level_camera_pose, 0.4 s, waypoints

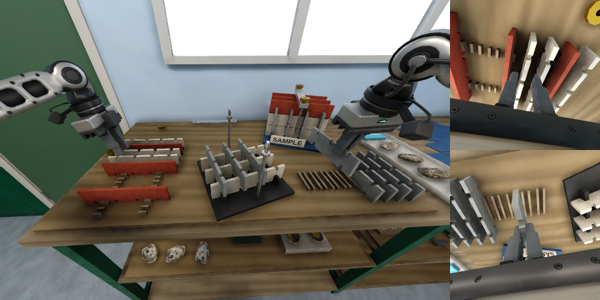R 292 220 309, -3 98 20, -99 0 -14, 7. L -325 269 385, 21 98 1, -5 0 100, 24. Base. Head 10 36. Camera 1212, 0 58 81, 100 0 0
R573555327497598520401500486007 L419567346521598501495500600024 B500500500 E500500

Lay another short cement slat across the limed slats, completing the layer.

R549551333495598519404500473000 E496500
